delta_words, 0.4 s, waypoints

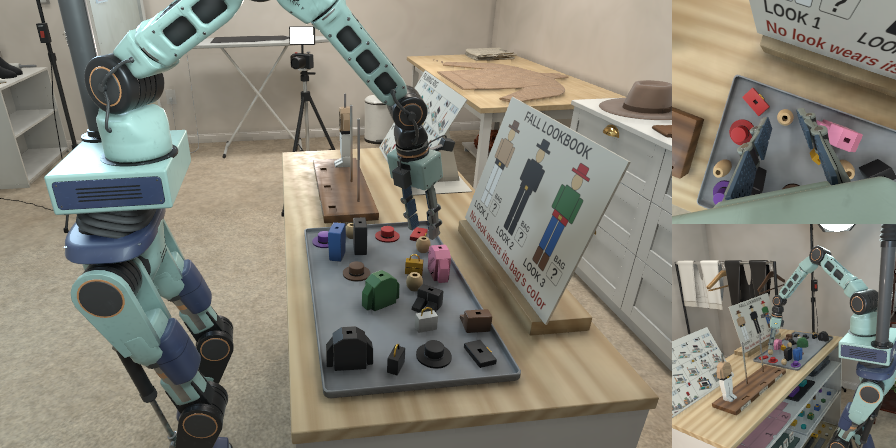R 182 512 1007, 19 97 17, 65 1 -76, 47. Base. Camera 586, -1 45 89, 100 2 0

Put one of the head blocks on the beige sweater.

R down 35 tipaway 0 B500500500
